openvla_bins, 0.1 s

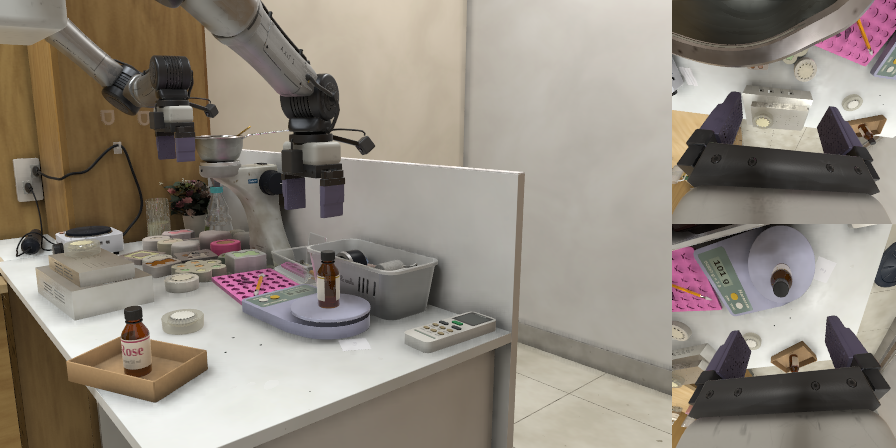R -38 -30 950, 2 98 19, 61 14 -78, 94. L -349 -151 1263, 2 98 19, 61 14 -78, 94. Camera 364, -2 -98 -19

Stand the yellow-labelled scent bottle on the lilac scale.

done
